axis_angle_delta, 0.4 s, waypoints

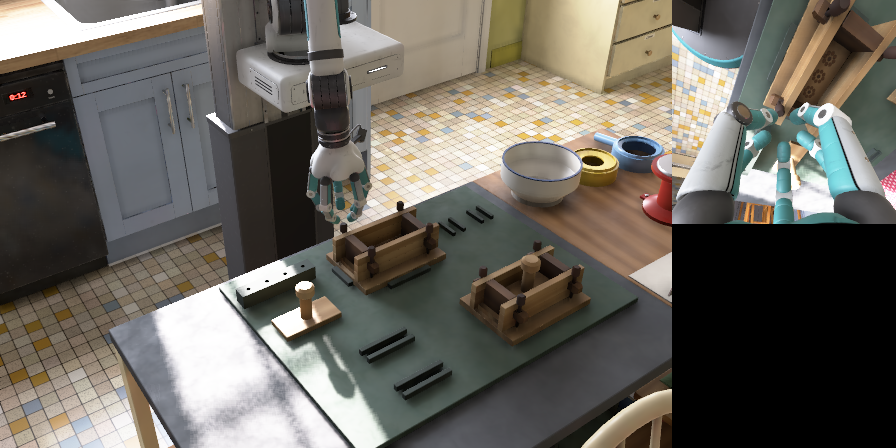R 406 -136 138, 8 3 -100, 88 -48 6, 34, tips 0 -26 147, 24 -8 146, 15 20 146, -15 20 146, -24 -8 146. Base. Camera 1406 -825 956, -68 46 -57, 57 82 -2

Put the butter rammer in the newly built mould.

position: 1.8 -2.7 0.6; rotation: 0.08 -0.29 -0.95 26.9; gripper: 5.0; thumb: 0.0 -0.7 0.0; index: 0.8 -0.3 0.0; middle: 0.5 0.6 0.1; ring: -0.5 0.6 0.0; little: -0.8 -0.2 0.1
base: -0.1 0.0 0.0
